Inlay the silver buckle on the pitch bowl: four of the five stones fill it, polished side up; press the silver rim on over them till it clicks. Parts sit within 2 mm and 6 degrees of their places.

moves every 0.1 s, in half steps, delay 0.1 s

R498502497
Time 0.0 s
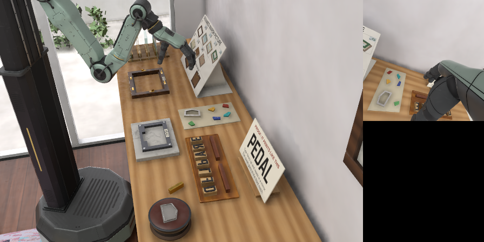C537 R485703618500600500598500480115t519487648i527625649m505626650r484626645e405716627

Rm500498500
Ri497500500m500477498r500488501
Ri495500500m501448482r500451492
R501502497i493500499m502435455r502430465
Rm502453449r503439438
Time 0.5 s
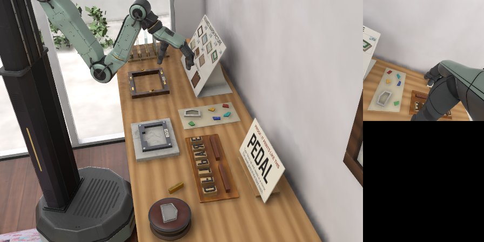C537 R485703618500600500598500480106t519487648i525625649m505600646r484608646e405716627

Rm502479464r504471444
hold
Rm500498492
Ri500501500m500500494
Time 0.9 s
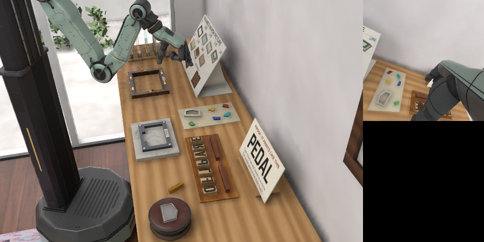C537 R485703618500600500598500480081t520487647i520621650m508553596r487548582e405716627

R502502503501500497500t500503501i500497500
R505502516499498494500t500507501i500494500
R508504530496496486500t500510501i500491500
R511504542496492477500t500511500i500490500
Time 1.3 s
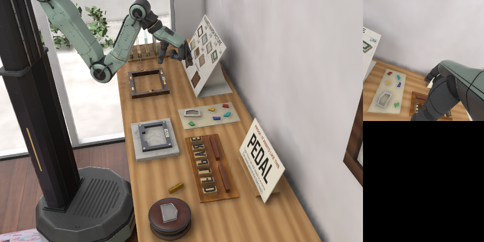C537 R485703620502600499598498481076t520490648i520617650m508553590r487548580e404717628

R511504547497490472500t500510500i500490500
R510506548498490469500t500510500i500489498
R510510548498490469500t500510500i500489492
R511510547498490469500t500510496i501490487
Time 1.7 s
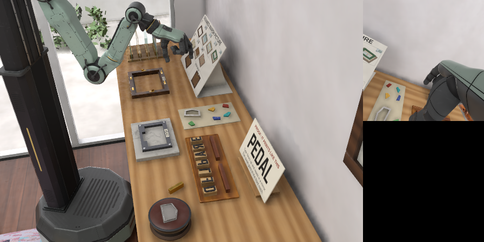C537 R489703631522598497597478487056t520503649i520604650m508553590r487548580e393722634

R513516546497490467500t500511488i501491483
R512522544499490466500t501510484i502491488
R508532537500490468500t502508484i502491494
R505542527501490469500t502508490i501496498
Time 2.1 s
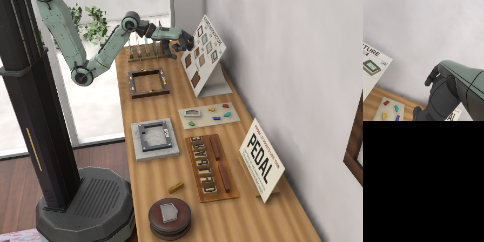C537 R493705642545589497589455495034t520518638i522590632m508553590r487548580e376726638

R503548517502492471500i500497500
R500550504502494476500i500497500
R499540498500494484500
R499522494t500501500
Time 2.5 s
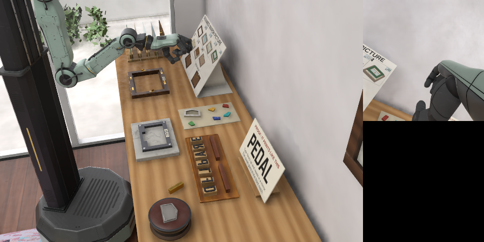C537 R494715647563578501578437501023t522526628i523583631m508553590r487548580e356728639

R500508493502500499500t500505500
Rt500504500i501496499m500500499r500500499
Rt500501500i500499500m500499500
Rt499500500m500499500 B500500497
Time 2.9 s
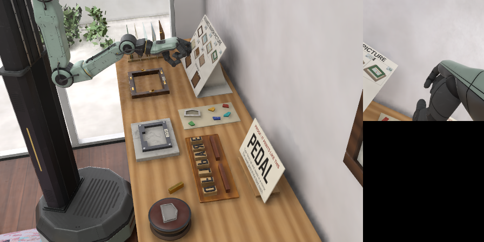C537 R494716647564577501577436501019t522529629i523581630m508553590r487548580e355728639

Rt500501500i500502500m500500501 B500500490
B500500479
Ri500501500m500501500 B500500467
B500500457
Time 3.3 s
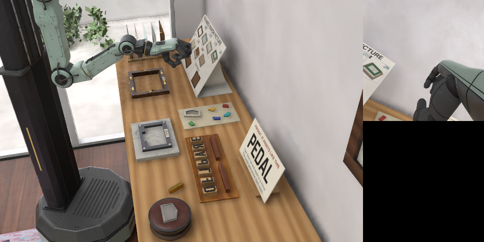C537 R494716642564577499577436498018t522530629i523582630m508552590r487548579e355728638

R499502491 B500500450
B500500445
B500500441
R499504494 B500500438
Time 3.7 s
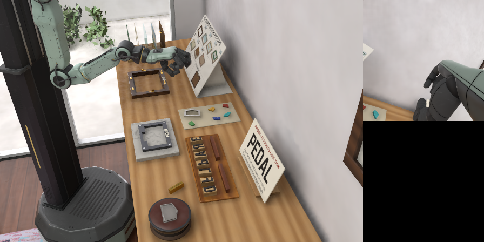C537 R492716619563577490576436487018t522531628i523582630m508553590r487548579e354728636

B500500438
B500500442
B500500447
B500500453
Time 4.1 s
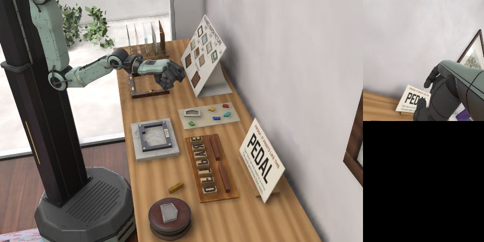C537 R485716591560577478572436473018t522531628i523582630m508553590r487548579e353728633

R498502497 B500500461
B500500471
R501504497 B500500482
hold
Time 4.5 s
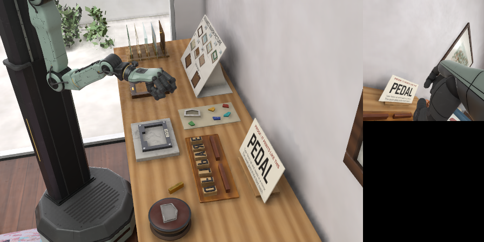C537 R477716573557577471568436465018t522531628i523582630m508553590r487548579e352728632

R499502498 B506500499
B515500501
B526500500
B536500500
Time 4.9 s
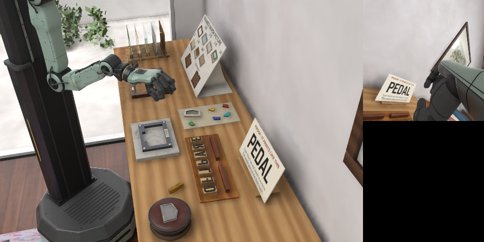C537 R478715571557576470567435464018t522531628i523582630m508553590r487548579e354728630

B544500501
B550500501
B555500500
B557500499
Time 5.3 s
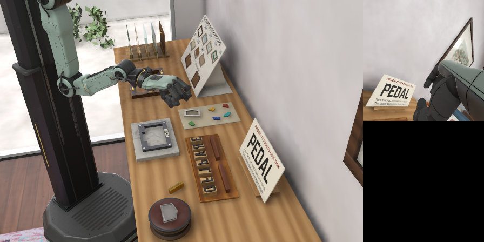C537 R495716559557577470568436464018t522531628i523582630m508553590r487548579e368728618

B558500499
B555500500
B552500500
B546500500
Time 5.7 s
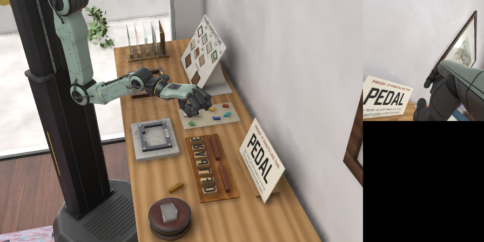C537 R513716542557577470568436464018t522531628i523582630m508553590r487548579e387728602

B538500500
B530500500
B519500500
B508500500
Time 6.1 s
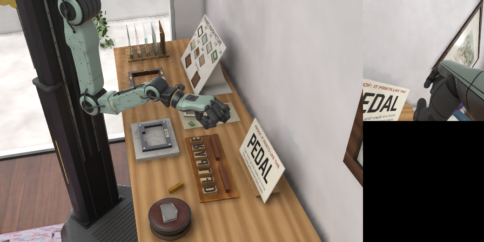C537 R525717525557577471568437462018t522531628i523582630m508553590r487548579e399728591

hold
hold
hold
hold
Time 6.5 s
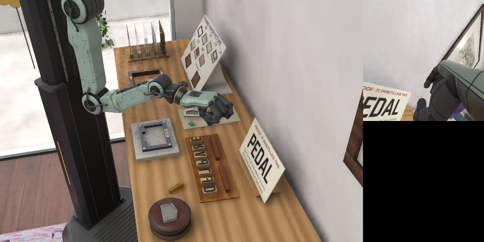C537 R528716530556577470568436464018t522531628i523582630m508553590r487548579e400728590

hold
hold
hold
hold
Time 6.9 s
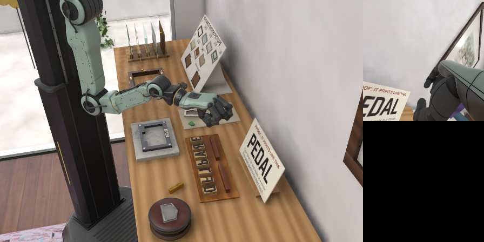C537 R527716529557577470568436464018t522531628i523582630m508553590r487548579e400728590

hold
R500500512500498500500t500501500i500499500
R502500531501496502500t500505500i500495500
R503500549502488503500t501506498i501494498m500500499r500501499
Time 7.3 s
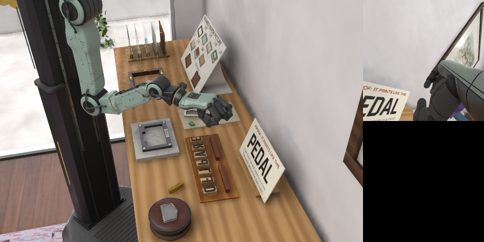C537 R527716529557577471568436464018t522531628i523582630m508553590r487548579e400728590

R505500564502480508500t499500500i500499500m500499500r500500501
R507502579503474510500t500501501i500499501r500500501
R512500595504470511500t500505499i501493498m500500499r500500499
R513502604505466513500t500499500i500499500m500501500r499500500
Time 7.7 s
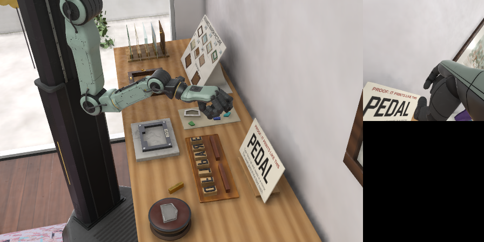C537 R529716543556580479575440472012t522534628i523578630m508552589r487548580e400728590

R515502607504464514500t500501499i500498499
R514502606504464514500t499498501i499504502m500500501r500500501
R514504606504466514500t500500501
R514504606501466513500
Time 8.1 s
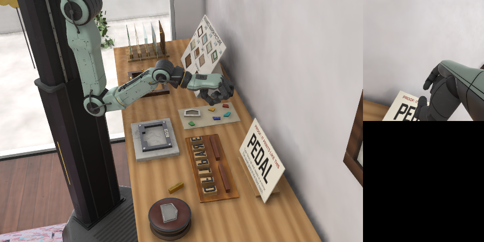C537 R532716569550587496586450494010t522536628i524576630m508553589r486548580e405728587

R515506607501464513500
R515510607501464513500
R515512607499464514500
R515514607497464515500
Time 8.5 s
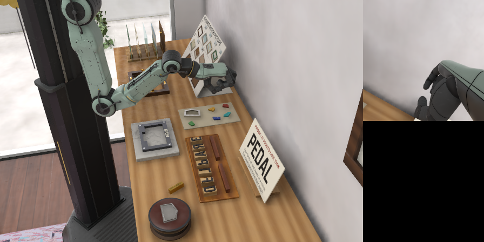C537 R535718589542591506590458514011t522536629i523578631m508552590r487548580e412728587

R515516607498466513500
R514522606498466513500
R512526607496464514500
R513534604494464513500
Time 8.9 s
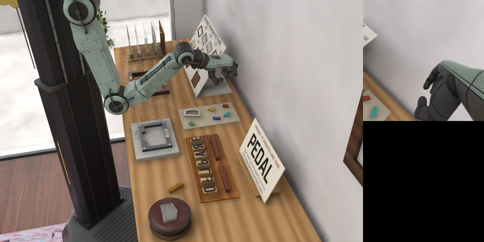C537 R538722612529595513587468538011t522536629i523578631m508552590r487548580e424726588

R515542600493466511500
R513554592494466510500
R510566584494466510500
R509580571492466510500
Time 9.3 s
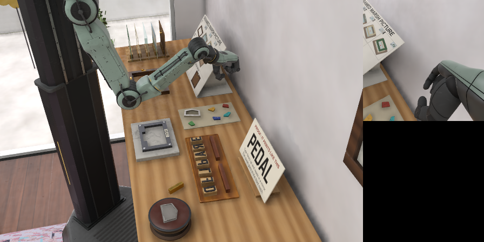C537 R540731634517598513576479561011t522536629i523578631m508552590r487548580e435723593

R507592559492466510500
R505600544491466508500
R504602530491466508500
R502602520490468506500
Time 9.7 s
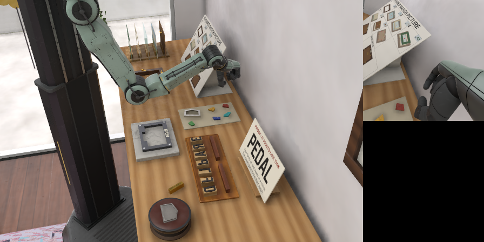C537 R542750647506599508559489580011t522536629i523578631m508552590r487548580e442720597

R501594513490470503500
R500580507493476504500
R498564504495482503500
R498544501496490500500
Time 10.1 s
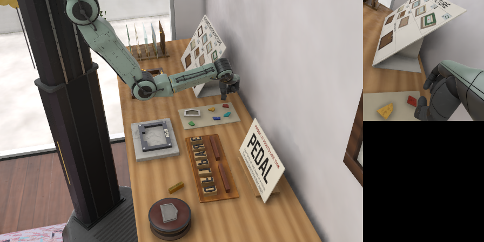C537 R542771650500600502540498592011t522536629i523578631m508552590r487548580e450717599

R498528501497494499500
R498512501
hold
hold
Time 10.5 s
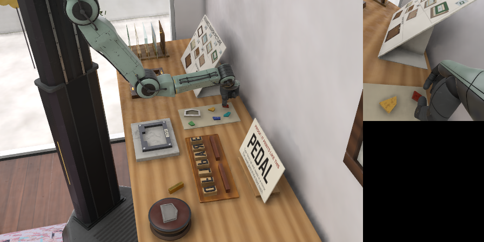C537 R543777650499600500535500594011t522536629i523578631m508552590r487548580e452715600

hold
hold
R497502502
R495502503
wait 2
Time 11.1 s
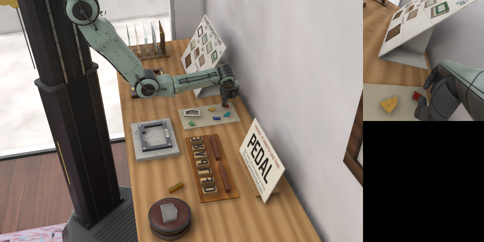C537 R542778650500600500535500594011t522536629i523578631m508552590r487548580e452716600

hold
R497512499
R495522499
R496522500
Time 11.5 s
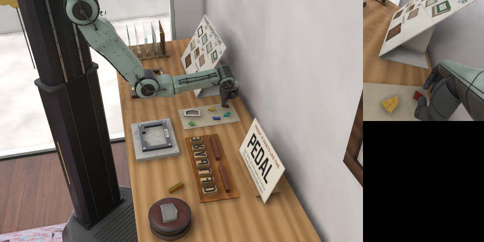C537 R542780650499600500535500594011t522536629i523578631m508552590r487548580e451716600

R498520501502502499500
R498516501
R497512499
R497506502
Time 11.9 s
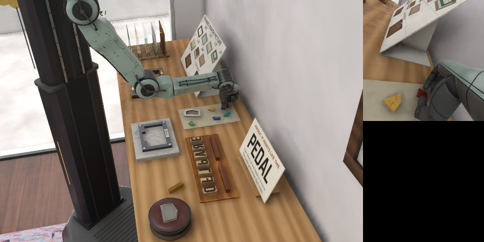C537 R542783650500600501535500594011t522536629i523578631m508552590r487548580e451716599

hold
hold
Rt500502500i500498500
Rt500505500i501495500
Ri501495500
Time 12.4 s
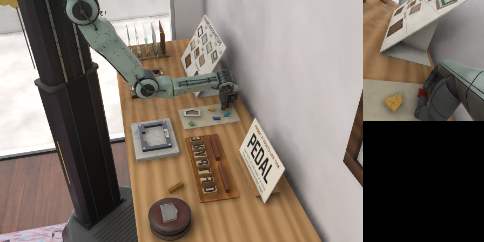C537 R542784650500600501535500594009t522536629i523577631m508552590r487548580e451716600

Ri501495500
Rt500498500
Rt500499499i500498499m500500499r500500499
Rt500502498i500496498m500500497r500500497
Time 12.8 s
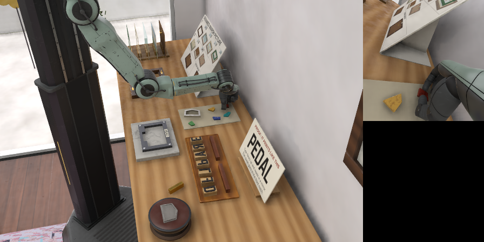C537 R542783650500600501535499594005t522538629i524572631m508552589r487548580e451716600

Rt500502498i500498498m500500496r500500496
Rt501505498i501496498m500500496
Ri501495498m500500496r500500497
Rt501506498m500500496r500500497
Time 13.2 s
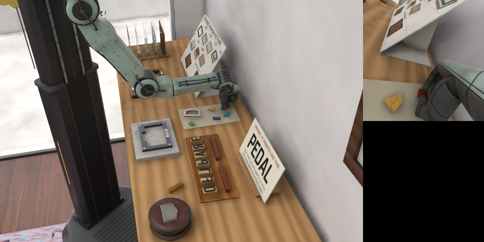C537 R542784650500600501535500594005t522538628i524572630m508552585r487548576e451716600

Ri501494498m500500496r500500497
Rt501507498m500500496r500500497
R498500501m500500496r500501497
R498492501e515482498
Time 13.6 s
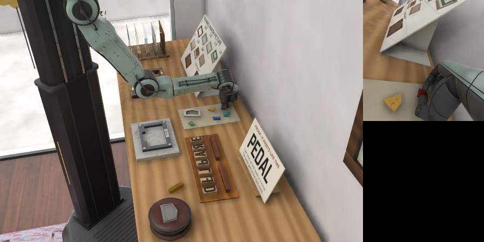C537 R542783650500600501535499594005t522538629i524572631m508553580r487549572e451716600

R498476501m500501497r500501497e515466498
R498460501e512454497
R497450499e512452497
R496450500m500501499r500502498e512452497
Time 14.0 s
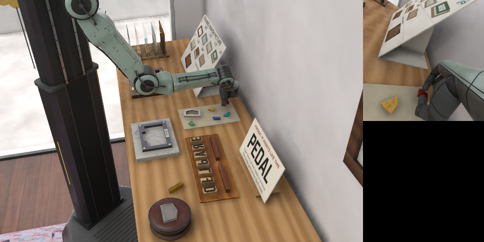C537 R542777650500600501535499594005t523538629i524572631m508553576r487550569e451711600

R497456502e513452499
R498468501e515452498
R498484501e517464497
hold
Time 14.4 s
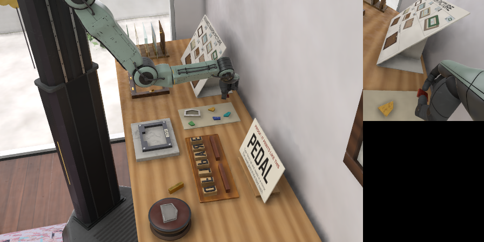C537 R542768650500600501535499594006t523538629i524572631m508554576r487552567e451702599

hold
R498500501
hold
hold
R495490496500504500500
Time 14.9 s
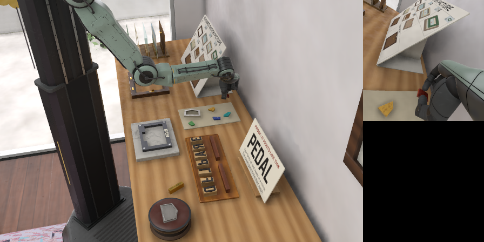C537 R542768650500600501535500594006t523538629i524572631m508554576r487552567e451700599

R493480488500508500500
R485480471500520500500
R479484457500530500500
R478486450498534501500
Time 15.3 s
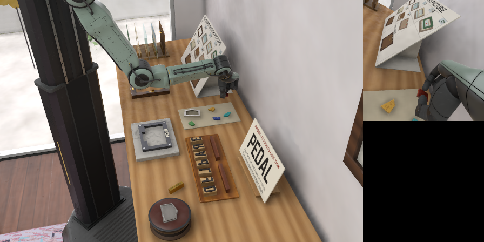C537 R539764644500600501548499587006t523538629i524572631m508554576r487552567e443704596

R477490449498536501500
R478494448500538500500
R478498448500536500500
R477498449498536501500
